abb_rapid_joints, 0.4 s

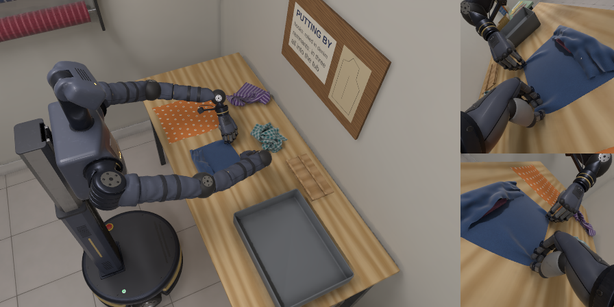R joints 66 6 -71 26 103 -70 -87, 638 -58 15, 0 0 -100, -8 100 0, 4, tips 15 36 125, 21 55 126, 4 56 125, -13 52 122, -28 55 110. L joints 57 25 -62 52 95 -67 -72, 615 139 15, 0 0 -100, -9 100 0, 11, tips 15 -32 124, 21 -58 125, 4 -58 125, -12 -56 122, -28 -56 109. Torso joints 701. Base. Camera 181 -938 1414, 24 56 -79, 92 -38 1
T_ROB_R: MoveAbsJ [66.1,6.2,-70.7,26.4,103.0,-70.0,-87.0], vmax, fine, tool0;
T_ROB_R: g_MoveTo 4.2;
T_ROB_R: Set_thumb [14.7,35.9,124.9];
T_ROB_R: Set_index [21.2,54.7,125.6];
T_ROB_R: Set_middle [4.0,55.6,125.5];
T_ROB_R: Set_ring [-12.8,51.7,122.2];
T_ROB_R: Set_little [-27.8,55.2,109.6];
T_ROB_L: MoveAbsJ [57.4,24.7,-62.2,52.3,94.8,-67.0,-72.2], vmax, fine, tool0;
T_ROB_L: g_MoveTo 11.1;
T_ROB_L: Set_thumb [14.7,-32.0,124.2];
T_ROB_L: Set_index [20.7,-57.8,125.3];
T_ROB_L: Set_middle [4.0,-58.4,124.9];
T_ROB_L: Set_ring [-12.4,-55.5,121.9];
T_ROB_L: Set_little [-27.7,-56.3,109.4];
Set_torso [701.0];
Set_base [0.0,0.0,0.0];

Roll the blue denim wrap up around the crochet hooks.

T_ROB_R: MoveAbsJ [66.1,4.9,-70.5,24.4,103.0,-69.9,-87.7], vmax, fine, tool0;
T_ROB_R: g_MoveTo 0.0;
T_ROB_R: Set_thumb [14.8,46.4,124.4];
T_ROB_R: Set_index [21.2,47.2,124.8];
T_ROB_R: Set_middle [4.0,46.7,124.7];
T_ROB_R: Set_ring [-12.8,46.7,121.2];
T_ROB_R: Set_little [-27.8,49.2,109.5];
T_ROB_L: MoveAbsJ [57.5,23.7,-62.3,51.2,94.6,-66.9,-72.5], vmax, fine, tool0;
T_ROB_L: g_MoveTo 0.4;
T_ROB_L: Set_thumb [14.5,-39.1,124.8];
T_ROB_L: Set_index [20.7,-49.2,125.6];
T_ROB_L: Set_middle [4.0,-50.9,126.0];
T_ROB_L: Set_ring [-12.4,-46.6,122.0];
T_ROB_L: Set_little [-27.8,-48.7,109.4];
